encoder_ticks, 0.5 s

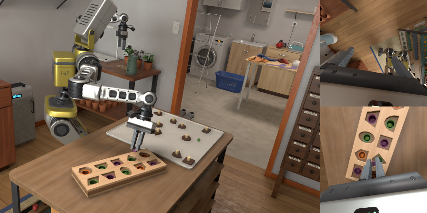R joints 86 114 -87 93 -108 98 114, 157 -677 94, -27 -26 -93, -70 71 0, 12. L joints -11 121 24 89 120 -100 11, 377 437 289, 0 0 -100, 0 -100 0, 110. Torso joints 330. Base. Camera -206 -1641 690, 39 84 -36, 92 -37 13
3024,3340,1057,3106,816,3164,3342,12,1926,3421,2317,3059,3418,908,2173,110,330,0,0,2048

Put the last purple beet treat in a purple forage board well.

3026,3345,1023,2797,826,3136,3327,0,1925,3421,2316,3060,3417,909,2173,110,331,0,0,2048
